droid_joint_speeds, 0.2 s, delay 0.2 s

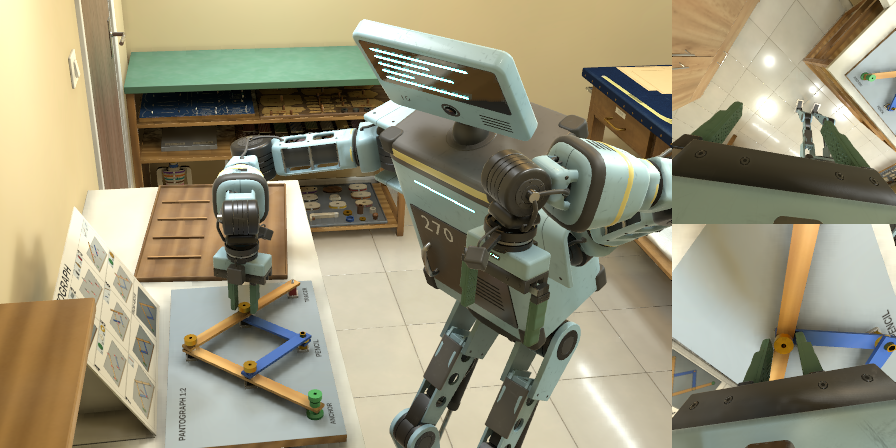R joints 99 47 -79 106 81 -93 -158, 483 -229 71, 0 0 -100, -58 81 0, 33. L joints 1 132 34 85 128 -99 18, 452 418 389, 0 0 -100, 0 -100 0, 110. Torso joints 444. Base. Camera 1245 1063 1067, -54 -70 -47, -79 61 1

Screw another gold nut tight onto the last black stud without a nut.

[0.00, 0.00, 0.01, 0.00, 0.00, 0.00, 0.08, 0.86, 0.00, 0.00, 0.00, 0.00, 0.00, 0.00, 0.00, 0.00, 0.000, 0.000, 0.000, 0.00]
